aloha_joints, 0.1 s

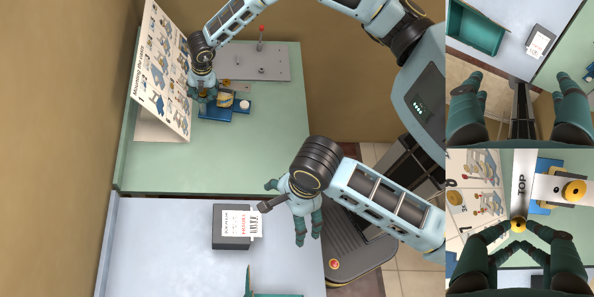R joints -60 138 7 73 -37 47 21, 500 -470 144, 0 0 -100, -88 48 -1, 20, tips 19 -20 131, 19 16 131, -19 7 127, -19 -6 127. L joints 109 13 -94 70 -73 97 -33, 519 33 386, 0 0 -100, 0 -100 0, 112, tips 19 66 131, 19 -66 131, -19 -66 131, -19 66 131. Torso joints 851. Camera 774 197 1139, -22 -42 -88, -90 43 2
[1.896, 0.232, -1.639, 1.225, -1.277, 1.685, -0.572, 1.00, 0.019, 0.066, 0.131, 0.019, -0.066, 0.131, -0.019, -0.066, 0.131, -0.019, 0.066, 0.131, -1.055, 2.402, 0.130, 1.277, -0.651, 0.817, 0.361, 0.18, 0.019, -0.020, 0.131, 0.019, 0.016, 0.131, -0.019, 0.007, 0.127, -0.019, -0.006, 0.127, 0.851]

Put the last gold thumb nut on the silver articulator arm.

[1.897, 0.230, -1.638, 1.223, -1.276, 1.687, -0.572, 1.00, 0.019, 0.066, 0.131, 0.019, -0.066, 0.131, -0.019, -0.066, 0.131, -0.019, 0.066, 0.131, -1.098, 2.423, 0.135, 1.206, -0.597, 0.840, 0.873, 0.05, 0.018, -0.008, 0.127, 0.022, -0.001, 0.124, -0.019, 0.002, 0.125, -0.019, -0.001, 0.125, 0.850]
